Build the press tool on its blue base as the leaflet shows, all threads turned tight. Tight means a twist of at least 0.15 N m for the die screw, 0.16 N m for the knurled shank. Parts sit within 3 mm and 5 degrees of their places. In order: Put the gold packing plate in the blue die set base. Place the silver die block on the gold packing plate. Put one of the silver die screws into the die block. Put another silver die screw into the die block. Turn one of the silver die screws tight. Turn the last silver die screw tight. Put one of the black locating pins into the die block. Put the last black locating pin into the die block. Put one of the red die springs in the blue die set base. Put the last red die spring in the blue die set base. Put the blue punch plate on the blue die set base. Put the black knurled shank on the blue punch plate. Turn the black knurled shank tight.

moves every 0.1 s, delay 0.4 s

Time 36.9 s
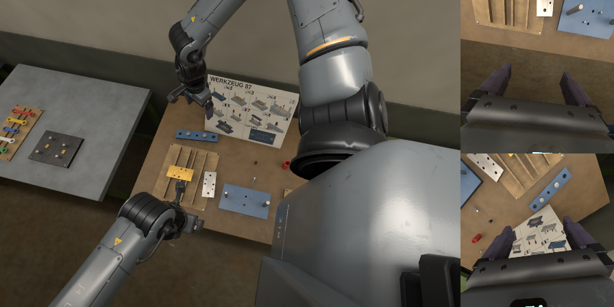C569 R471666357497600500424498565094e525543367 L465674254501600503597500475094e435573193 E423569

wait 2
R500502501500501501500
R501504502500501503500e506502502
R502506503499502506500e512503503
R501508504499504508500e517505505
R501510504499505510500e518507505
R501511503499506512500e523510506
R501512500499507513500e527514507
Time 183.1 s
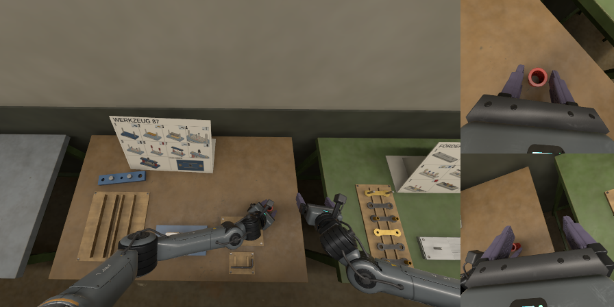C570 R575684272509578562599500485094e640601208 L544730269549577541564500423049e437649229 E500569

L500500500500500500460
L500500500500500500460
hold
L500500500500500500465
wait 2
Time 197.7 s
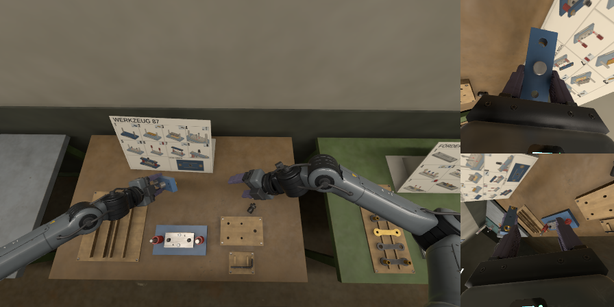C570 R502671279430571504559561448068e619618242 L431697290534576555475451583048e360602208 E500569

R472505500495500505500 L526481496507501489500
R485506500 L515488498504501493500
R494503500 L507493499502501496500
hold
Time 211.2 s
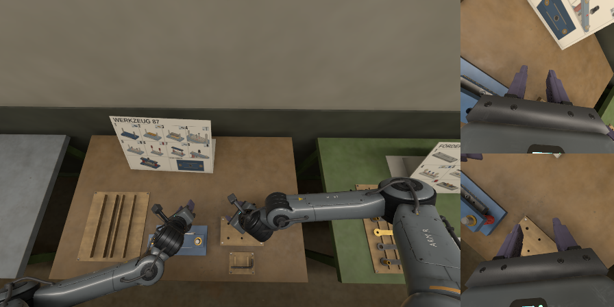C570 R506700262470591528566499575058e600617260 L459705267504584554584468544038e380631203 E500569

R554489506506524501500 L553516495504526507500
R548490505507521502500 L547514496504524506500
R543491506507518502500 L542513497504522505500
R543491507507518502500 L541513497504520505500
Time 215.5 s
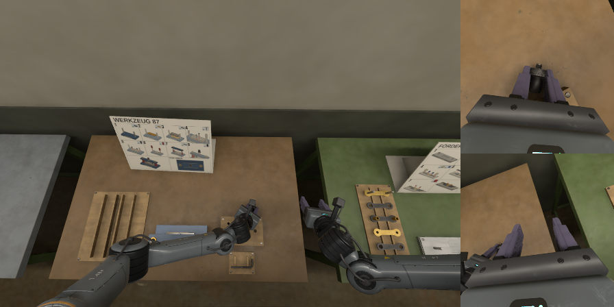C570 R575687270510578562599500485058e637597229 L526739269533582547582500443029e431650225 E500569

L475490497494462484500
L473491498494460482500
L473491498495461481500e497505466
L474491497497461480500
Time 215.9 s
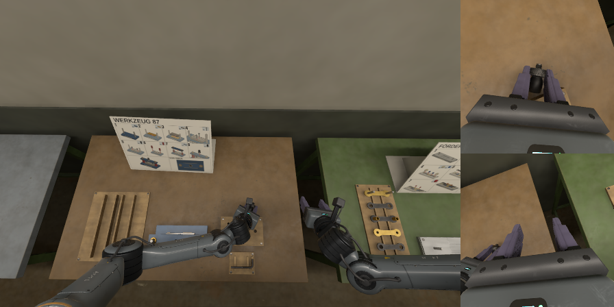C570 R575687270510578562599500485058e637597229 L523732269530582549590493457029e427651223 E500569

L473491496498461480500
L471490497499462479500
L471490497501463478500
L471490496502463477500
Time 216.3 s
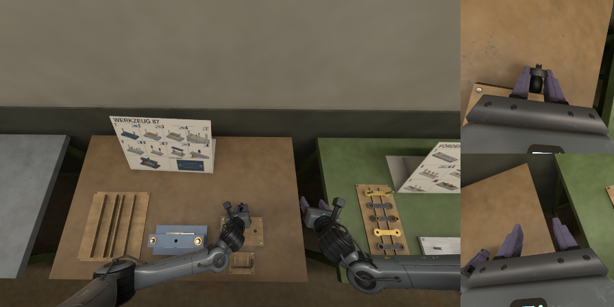C570 R575687270510578562599500485058e637597229 L511727268521580557593465515029e423653209 E500569

L472490495502463476500
L472490495503465476500
L472490495505465475500
L471490495506466474500
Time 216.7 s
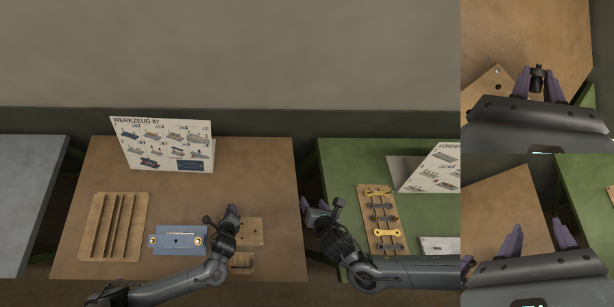C570 R575687270510578562599500485058e637597229 L499723266511576565554441560029e422653195 E500569

L470489493507467473500
L467488492508467472500e490490477
L464487489509468472500
L461486487510469471500
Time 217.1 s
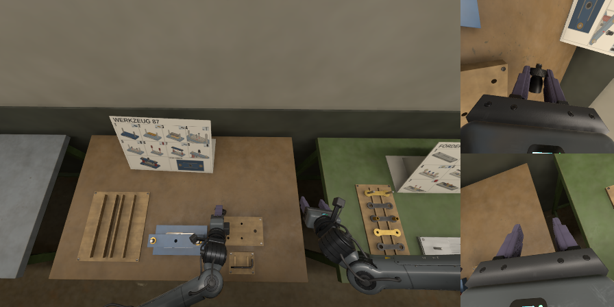C570 R575687270510578562599500485058e637597229 L486719264500570571490429570029e422650182 E500569

L460486485511470470500
L459485483512471470500
L459485479513472470500
L461486473513474471500
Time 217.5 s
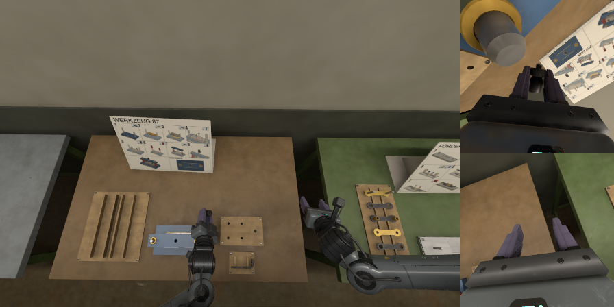C570 R575687270510578562599500485058e637597229 L471714260491563577432440541029e417646171 E500569

L471491463510482478500e485478478
L484498457507490488500e491481481
L493506468503495495500
L499512484
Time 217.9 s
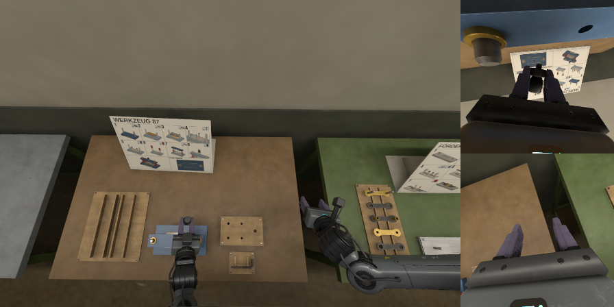C570 R575687270510578562599500485058e637597229 L453707252482555582403476495029e410638159 E500569

L500510495
L500506498
hold
hold
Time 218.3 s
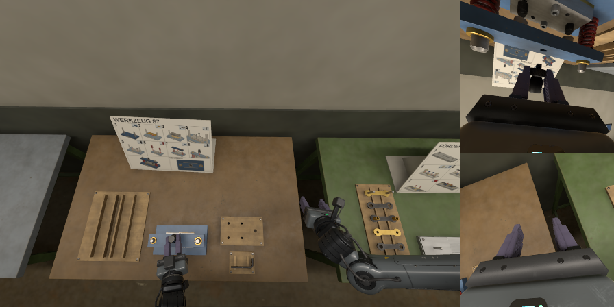C570 R575687269510578562599500485058e637597229 L444706236479550584403500475029e406630151 E500569

hold
L500501500
L500503499500501499500
L500504500
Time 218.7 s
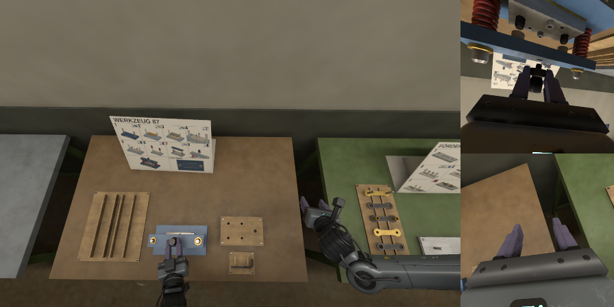C570 R575687270510578562599500485058e637597229 L444709235478550584403500475029e407630151 E500569

L499504500501500499500
L500504500
L500504500
L500503500
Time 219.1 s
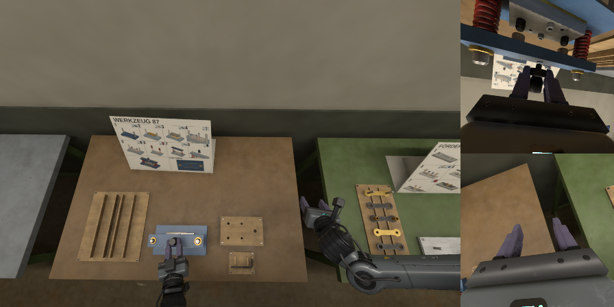C570 R575687270510578562599500485058e637597229 L445710234479550584403501476029e407630151 E500569

hold
hold
L500500500500500500500
hold
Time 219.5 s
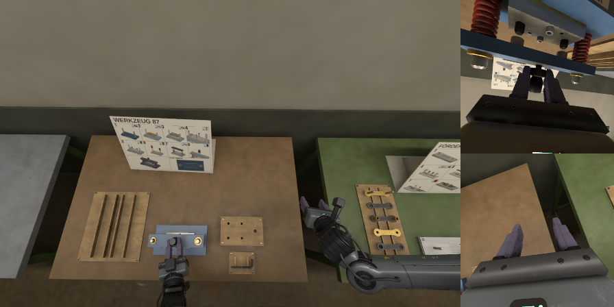C570 R575687270510578562599500485058e637597229 L444712235479550584403501475029e407631151 E500569

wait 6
L500500500500500500511
hold
hold
hold
L500498499
L502490493499499498500
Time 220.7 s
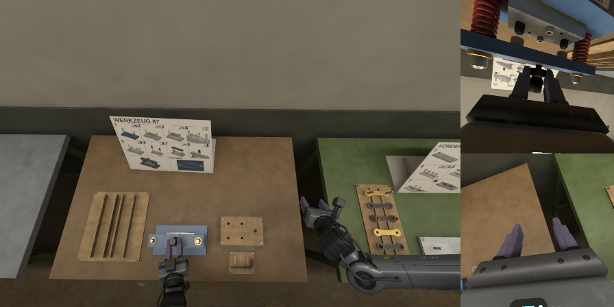C570 R575687270510578562599500485058e637597229 L444711235479550584403501475029e407631151 E500569

L503483489498497493500
L502485491495490482500
L500491496493482472500
L500496500492477468500
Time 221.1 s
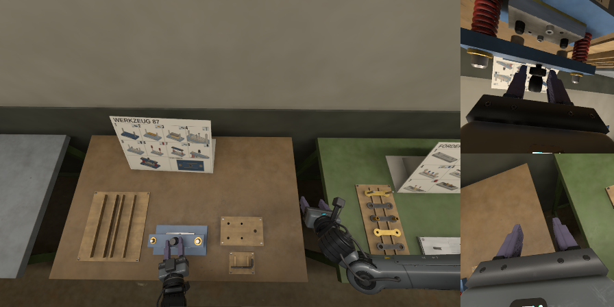C570 R575687270510578562599500485058e637597229 L444711234479550584403502475040e407631151 E500569

L500498502492475468503
L500499503491473470500e496496499
L500499502491472472500
L500499502490470473500
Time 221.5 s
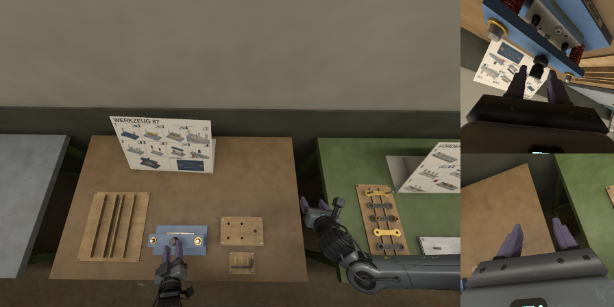C570 R575687270510578562599500485058e637597229 L445705231481563576415529455040e404625147 E500569

L499499502489469475500
L499498502489467477500
L500498502489466479500e510507500
L501498501489465481500
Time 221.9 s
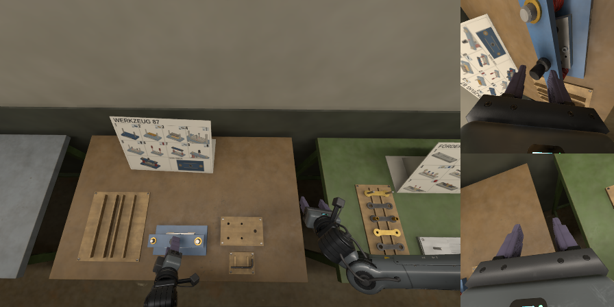C570 R575687270510578562599500485058e637597229 L445705232486580559460550423043e402623146 E500569

L500497502488464483500
L500498501487464486500e530515501
L499498501487463488500e529521510
L500497501486463490500e495526533
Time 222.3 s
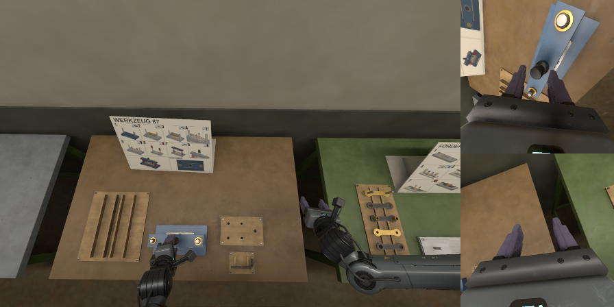C570 R575687269510578562599500485058e637597229 L445704233491592538521539410043e406624145 E500569

L500499501486465492500
L498505501489474496500
L501512499493484498500
L500517499497492499500
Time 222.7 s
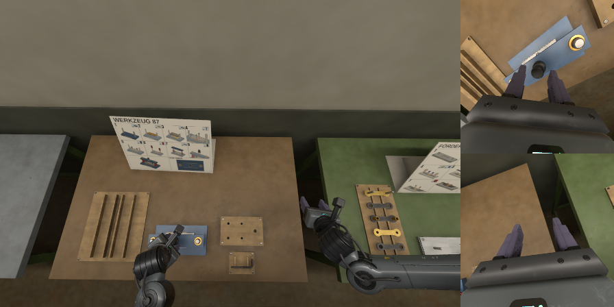C570 R575687269510578562599500485058e637597229 L445702233497599515573513433043e418631146 E500569

L499519500
L500519500
L499516500500501501500
L499509499
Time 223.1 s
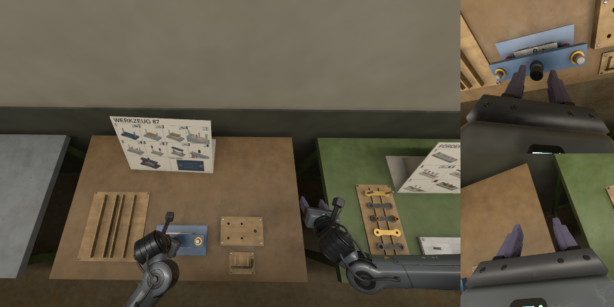C570 R575687270510578562599500485058e637597229 L445706234500600501592500462043e414639159 E500569

L499503499
hold
hold
hold
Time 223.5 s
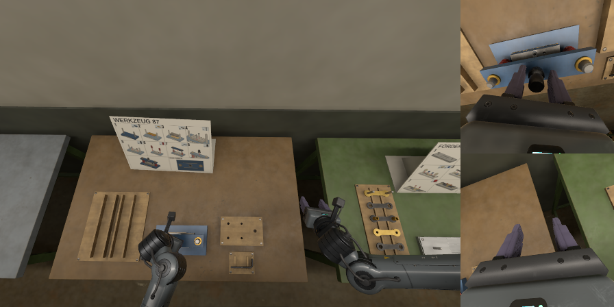C570 R575687270510578562599500485058e637597229 L445713234501600500593499462043e439640153 E500569

hold
L499500500500500500460
L499500500500500500460
L500500500500500500460
hold
L500500500500500500470
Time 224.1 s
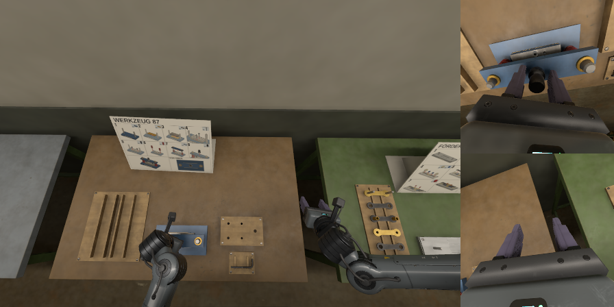C570 R575687270510578562599500485058e637597229 L445713233500600500593500462043e441639153 E500569

hold
L500500500500502500500
L500500500500515500500
L500500500500530500500
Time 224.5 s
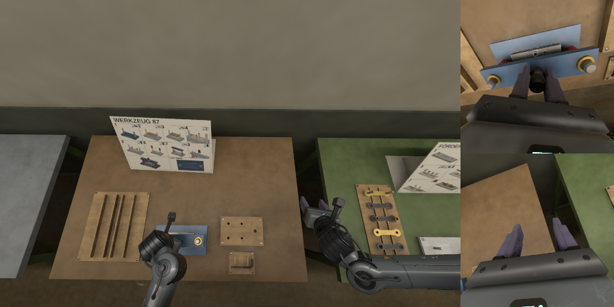C570 R575687270510578562599500485058e637597229 L445713233500600500593500462029e441639153 E500569

L500500500500542501500
L500500500500550501500
L500500500500553500500
L500500500500554500500
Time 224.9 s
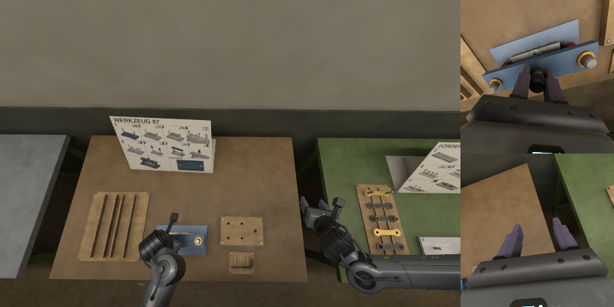C570 R575687270510578562599500485058e637597229 L445713233500600500585500448029e440639152 E500569

L500500500500554500500
L500500500501554500500
L500500500501554500500
L500500500500554500500
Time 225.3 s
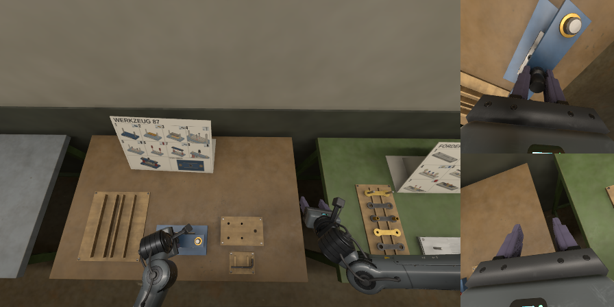C570 R575687269510578562599500485058e637597229 L445713233500600500525500403029e433637150 E500569

L500500501500553500500
L500500500501553500500
L500500500501554500500
L500500501500554500500
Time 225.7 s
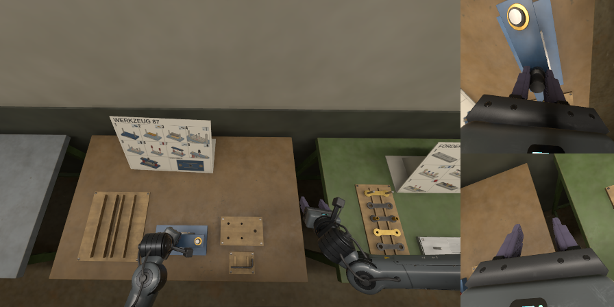C570 R575687270510578562599500485058e637597229 L445713233500600500445500417029e429635148 E500569

L500500501500553500500
L500500500500553500500
L500500500500554500500
L500500500500554500500e492507511
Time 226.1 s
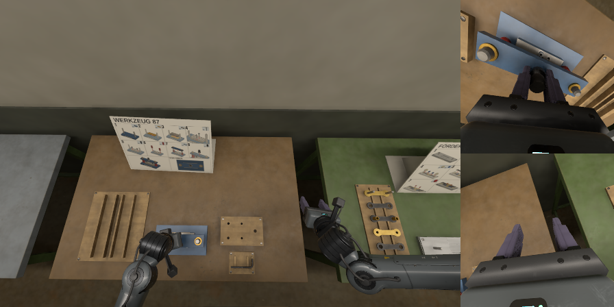C570 R575687270510578562599500485058e637597229 L445713233500600500401500485029e426634148 E500569

L500500500500553500500
L501500500500554500500
L501500500500554500500
L501500500500554500500
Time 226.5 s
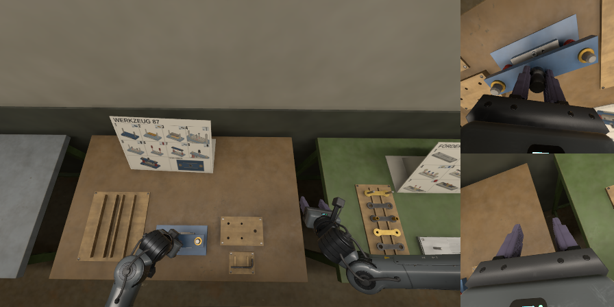C570 R575687270510578562599500485058e637597229 L445714233500600500422500563029e423636150 E500569

L501500500500554500500
L501500500500553500500
L501500500500553500500
L501500500500554500500
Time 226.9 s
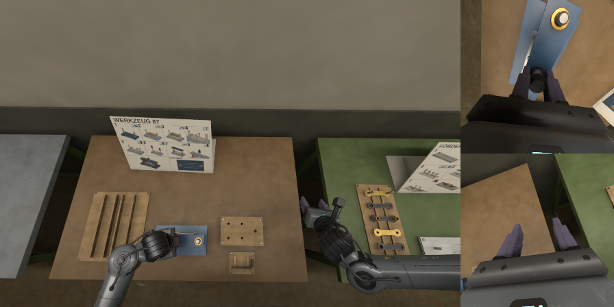C570 R575687270510578562599500485058e637597229 L445713233500600500494500600029e418639157 E500569

L501500500500554500500
L501500500500553500500e467491531
L501500500500553500500
L500500500500553500500e477490527
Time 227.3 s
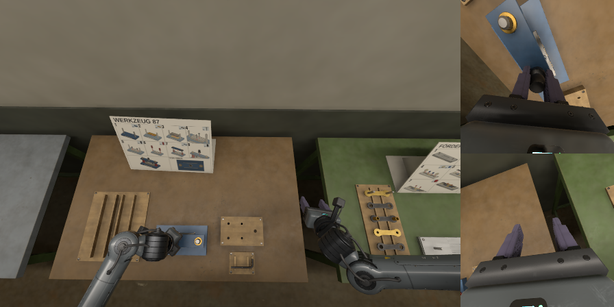C570 R575687270510578562599500485058e637597229 L445713233500600500570500572029e404640168 E500569

L500500500500554500500
L500500500500554500500
L500500500500554500500e487492522
L500500500500552500500
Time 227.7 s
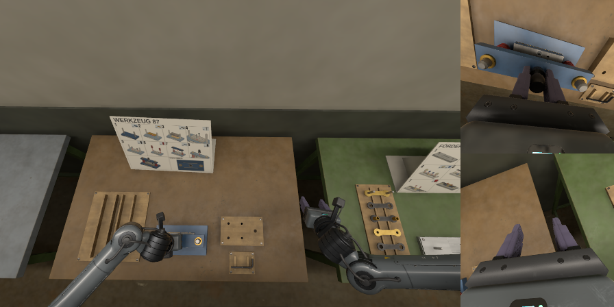C570 R575687270510578562599500485058e637597229 L445714233500600500600500497029e389636182 E500569

L500500500500546500500
L500500500500536500500
L500500500500520500500
L500500500500507500500
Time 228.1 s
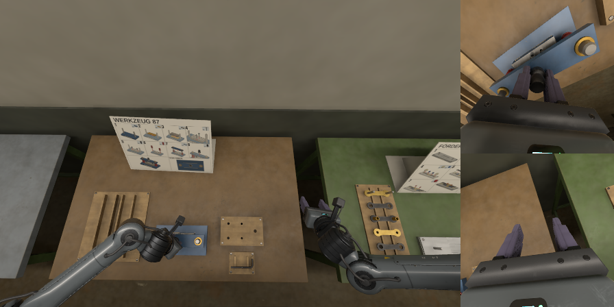C570 R575687270510578562599500485058e637597229 L445714233500600500565500424029e381631193 E500569

hold
hold
L500500500500499500510
L500500500500499500508
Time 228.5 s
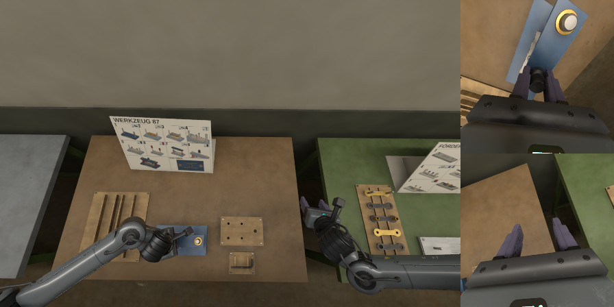C570 R575687270510578562599500485058e637597229 L445714233500600500526500404029e378629199 E500569

L500500500500500500500
hold
hold
hold
L500500500500497500500
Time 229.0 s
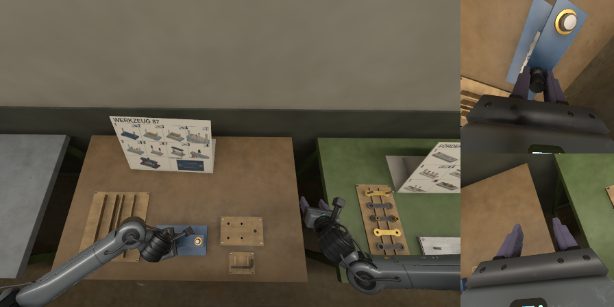C570 R575687270510578562599500485058e637597229 L445714233500600500526500404029e378629199 E500569

L500500500500485500500e504503492
L500500500500470500500
L500500500500457500500
L500500501500450500500e511508480
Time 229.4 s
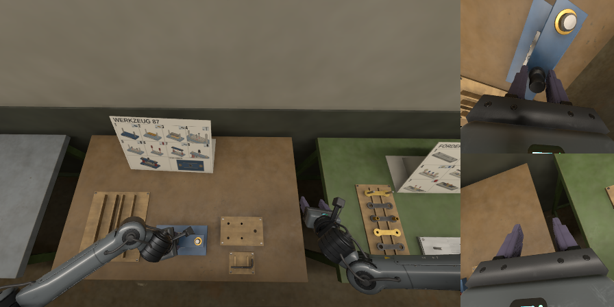C570 R575687270510578562599500485058e637597229 L445714233500600500527500404037e378629199 E500569

L500500500500446500500
L500500499500445500500
L500500500500446501500e520511474
L501500500500446500500
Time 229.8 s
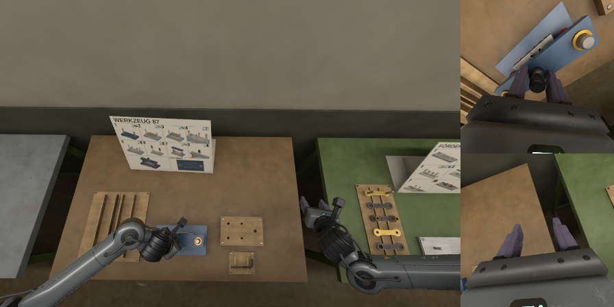C570 R575687270510578562599500485058e637597229 L445714233500600500571500429037e380631195 E500569

L501500500500446500500e527511470
L499500501500446501500
L500500500500445500500
L500500500500445500500e539505467
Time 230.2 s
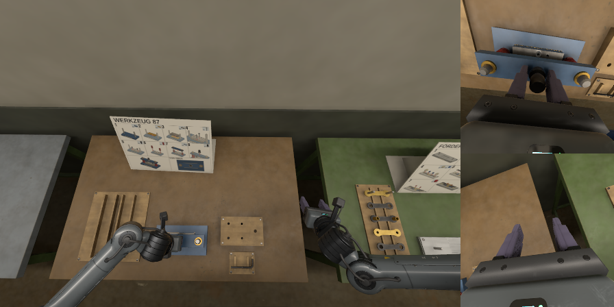C570 R575687270510578562599500485058e637597229 L445714233500600500600500505037e387635184 E500569

L500500500500446500500
L501500500500446500500
L499499501500446501500
L500499501500446501500
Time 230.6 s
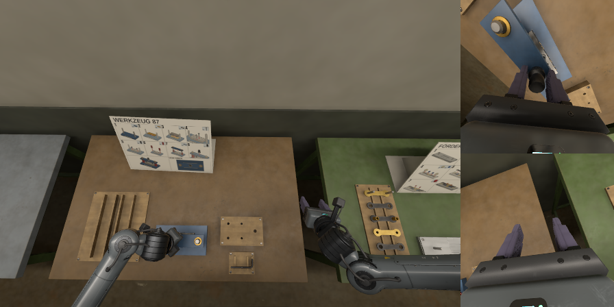C570 R575687270510578562599500485058e637597229 L445714233500600500562500578037e400639171 E500569

L500499501500447500500
L500499500500447500500
L500500500501446500500
L500500501501446501500
